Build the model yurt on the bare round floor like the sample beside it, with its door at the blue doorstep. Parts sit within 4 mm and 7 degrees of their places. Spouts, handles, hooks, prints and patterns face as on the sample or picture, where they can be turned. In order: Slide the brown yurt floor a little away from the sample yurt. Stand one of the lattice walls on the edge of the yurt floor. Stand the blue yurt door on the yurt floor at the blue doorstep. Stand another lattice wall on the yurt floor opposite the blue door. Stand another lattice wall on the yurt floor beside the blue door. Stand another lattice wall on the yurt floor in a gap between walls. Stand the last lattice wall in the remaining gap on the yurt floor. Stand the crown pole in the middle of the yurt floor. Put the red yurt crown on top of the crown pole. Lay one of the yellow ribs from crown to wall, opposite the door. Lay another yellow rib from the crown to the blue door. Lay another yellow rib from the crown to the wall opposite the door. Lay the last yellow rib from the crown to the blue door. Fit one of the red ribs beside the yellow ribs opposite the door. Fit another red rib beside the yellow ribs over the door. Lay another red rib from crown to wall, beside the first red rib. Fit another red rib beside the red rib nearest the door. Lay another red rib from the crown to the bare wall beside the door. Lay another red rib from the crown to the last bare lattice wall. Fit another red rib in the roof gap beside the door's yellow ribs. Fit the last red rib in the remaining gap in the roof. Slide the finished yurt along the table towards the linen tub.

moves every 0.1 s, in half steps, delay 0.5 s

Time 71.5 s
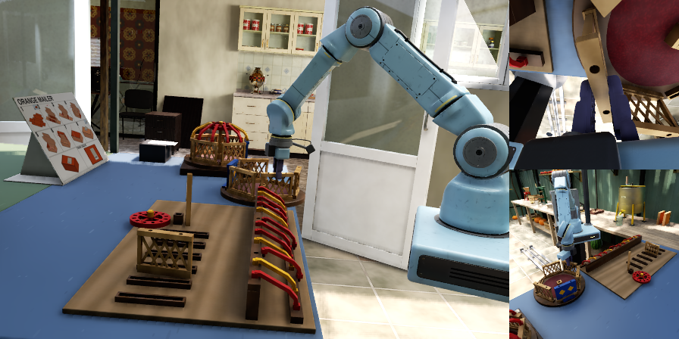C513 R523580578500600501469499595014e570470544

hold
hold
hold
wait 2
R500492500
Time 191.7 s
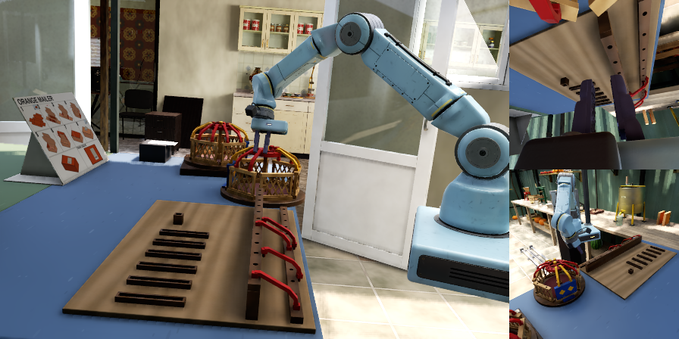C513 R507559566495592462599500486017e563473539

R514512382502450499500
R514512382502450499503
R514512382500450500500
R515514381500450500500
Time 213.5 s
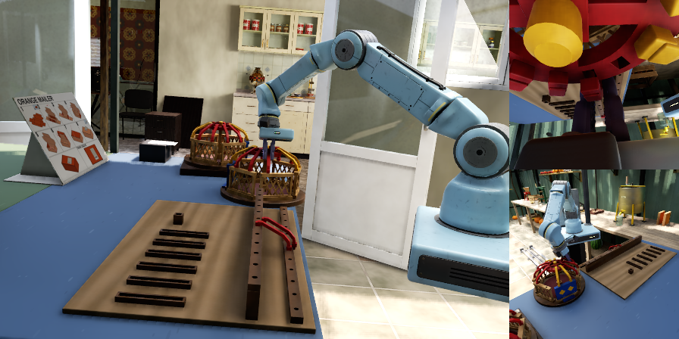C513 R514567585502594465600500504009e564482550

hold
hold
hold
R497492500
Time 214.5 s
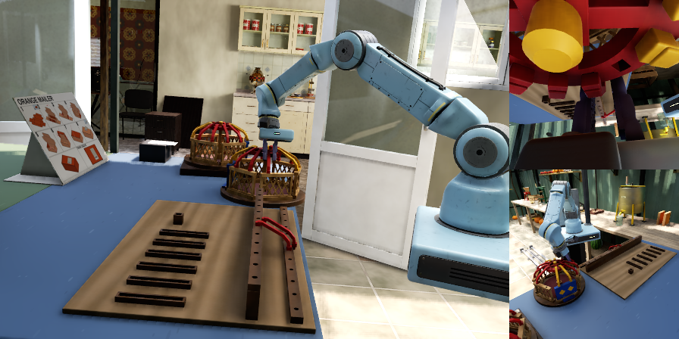C513 R514567585501594465600500504017e564483550

R509508394500458500500
R509514386500458500500
R508518384500456497500
R508518384500456497500
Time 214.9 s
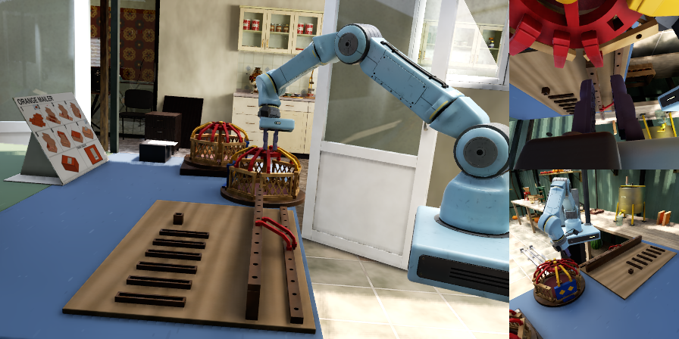C513 R514559583503594465600500508017e565478547

R508518387500458500500
R509516386500456500500
R509518389499456498500
R508518387499456498500
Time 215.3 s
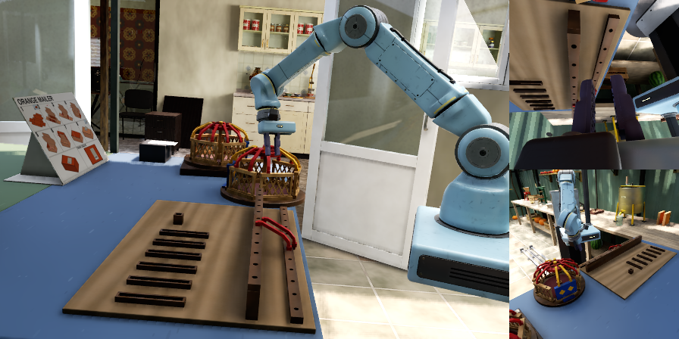C513 R516560561513593467593500536017e565469536

R508518387500458500497
R508516387502458499500
R508516387500456497500
R508518393499458498500e484504451
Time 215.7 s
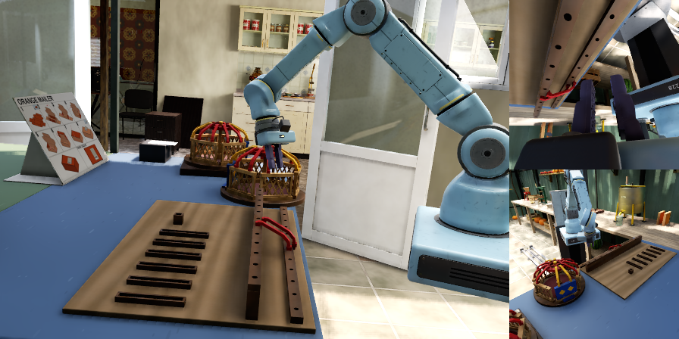C513 R518564536523593473577499564017e563463523

R506518400500462500500e483506453
R505518411500466500500
R504520422500470500500
R504522444500478500500
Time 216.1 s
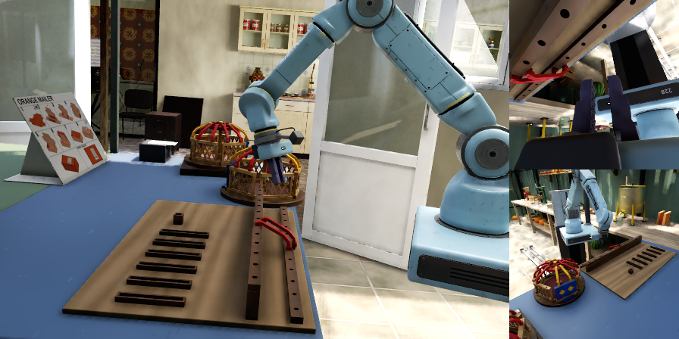C513 R519568511532593482552499586014e560462511

R503520460500484500500
R500516479
R499512493
hold
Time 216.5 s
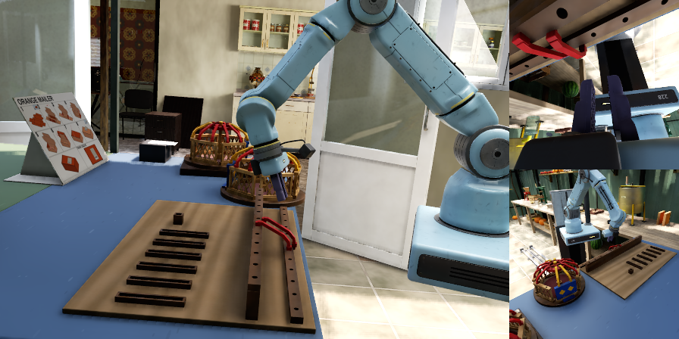C513 R521572487536593493521499598014e556464498

hold
hold
R498510510
R497520518
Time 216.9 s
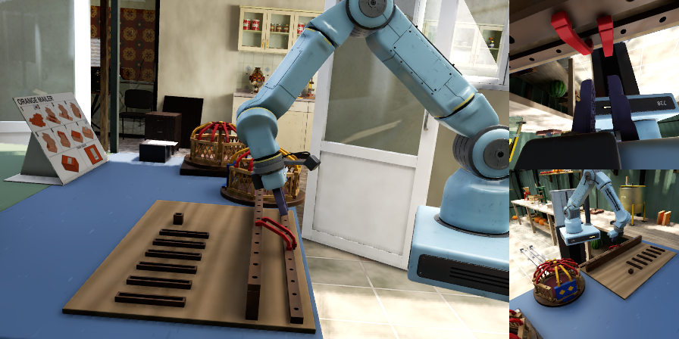C513 R521576480537593497511499599014e554466494

R499530520499500498500
R499534514
R498534510
R500528506
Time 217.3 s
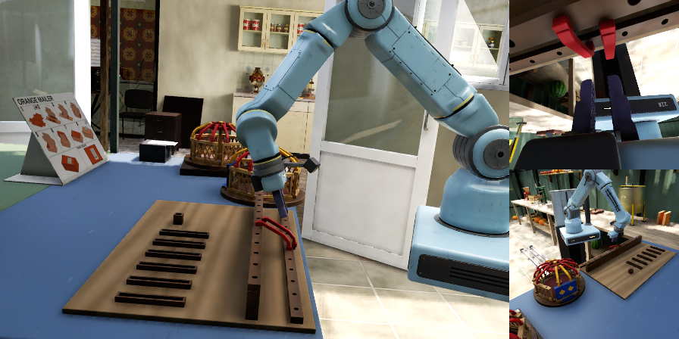C513 R521577480537593497512499599014e554466494

R500518503
R500512500
hold
hold
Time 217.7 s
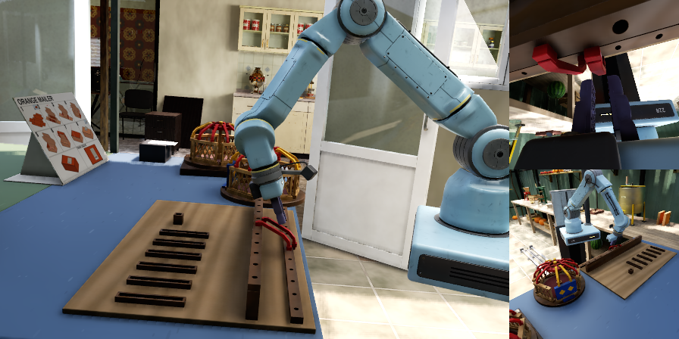C513 R521583483538593496512499599014e550470496

R500498500500500500486
hold
hold
hold
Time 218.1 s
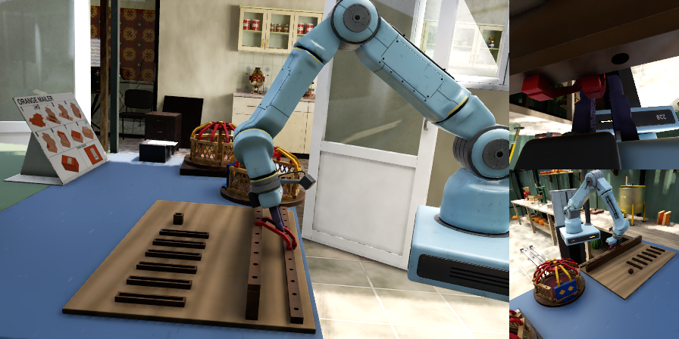C513 R521587484538593496512499599014e548473497

hold
hold
hold
hold
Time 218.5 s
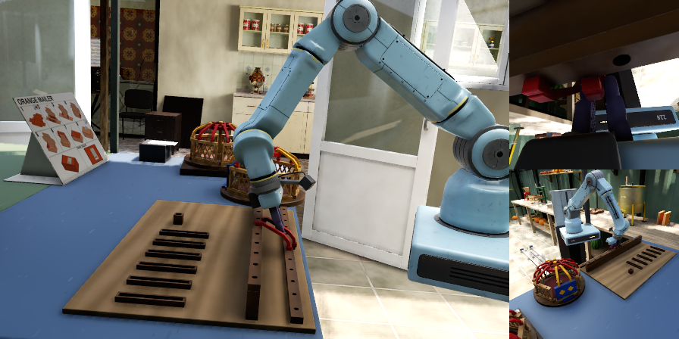C513 R521587484538593496512499599009e548473497

R500486500
R500466503
R499444514500494500500
R498428528500486500500
R496422559500472500500
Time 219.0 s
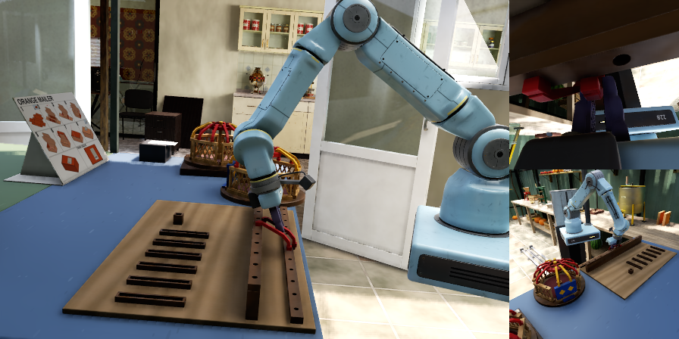C513 R521587484538593496512499599009e548473497

R494432590500458500500
R489448613500448500500
R490460623500444500500
R488468624502442499500
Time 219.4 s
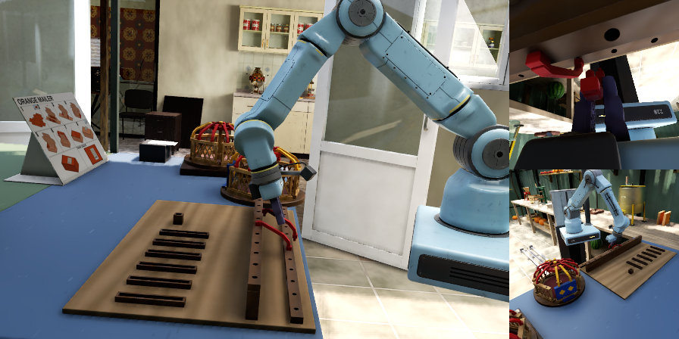C513 R521580485538593497510499599009e552468497

R487474622502442499500
R485474627500440500500
R487472625501442502500
R487470625501440502500
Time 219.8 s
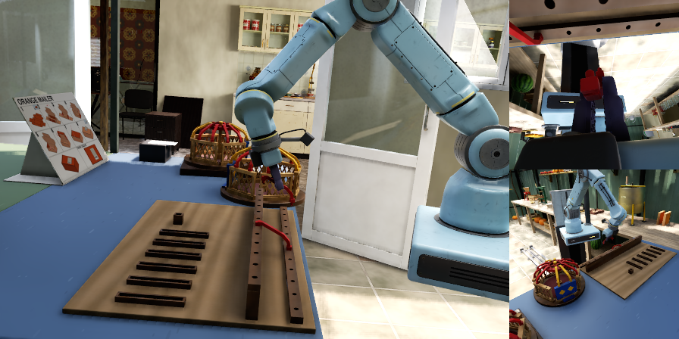C513 R519566503537593507481500598009e559461504

R486472621500442500500
R484472625500440500500
R484472625500440500500
R486472621500442500500
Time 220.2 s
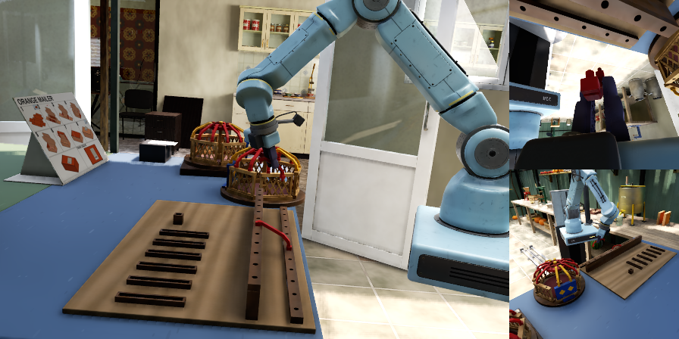C513 R516559530531593522441501581009e564459513

R486474621501442502500
R486472621501442502500
R484472622500440500500
R485474619500440500500
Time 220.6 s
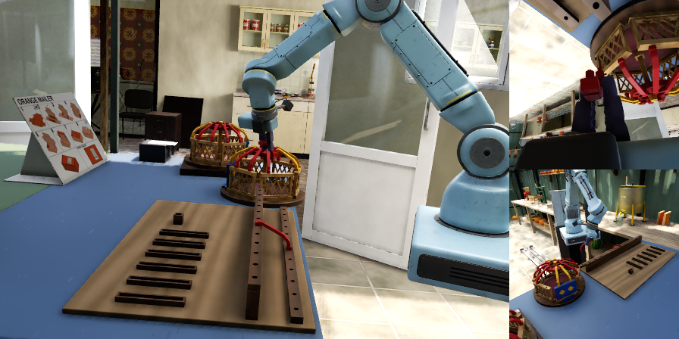C513 R513553557518593532412500548009e569458523

R485480619500442500500
R486504615500444500500
R487532604500448500500
R489558576500462500500
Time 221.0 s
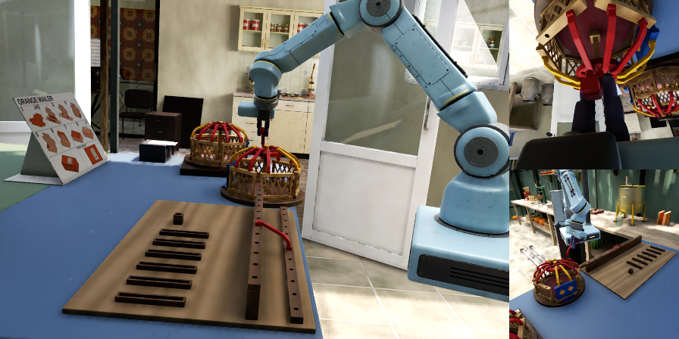C513 R510546587500593537400500500009e576461540

R493570541501478502500
R496566517503488500500
R498552507
R497534500
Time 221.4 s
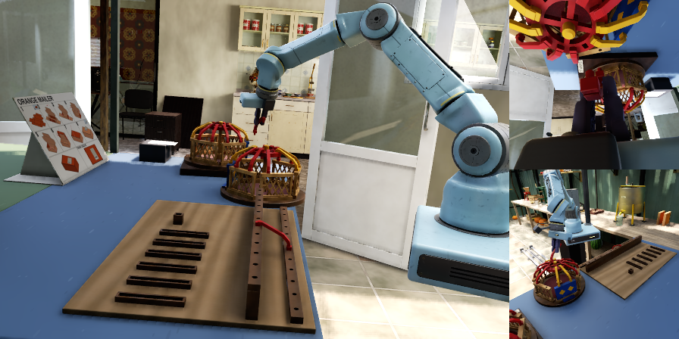C513 R507544609487593534407500463009e580469552

R499518498
hold
hold
hold
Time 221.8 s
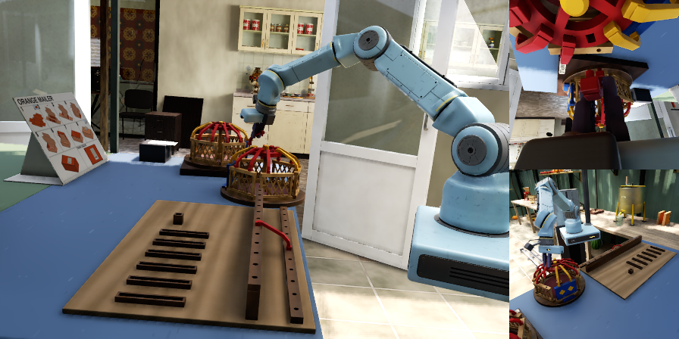C513 R505557621480593532416501445009e580480563

hold
R498504501497500500500
R495508504
R494510505497502500500
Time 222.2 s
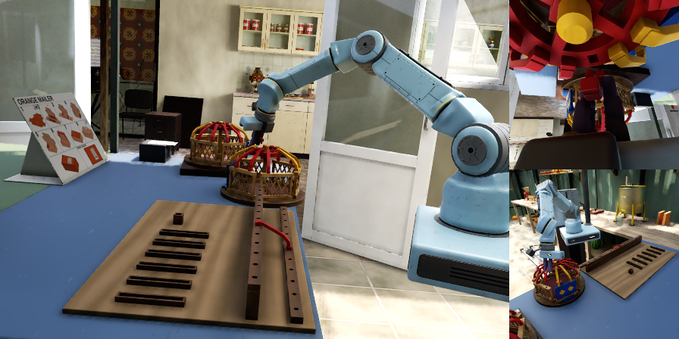C513 R505562621480593532417501445009e579482564

R494508502497502500500
R495510504
R495510507497500500500
R495510504
R498510501
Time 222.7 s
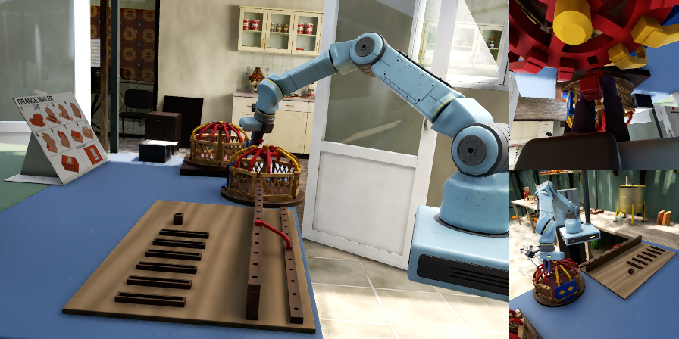C513 R505563622480593530416500445009e579484565

R500512500
R500512500
R500510500
R500506500
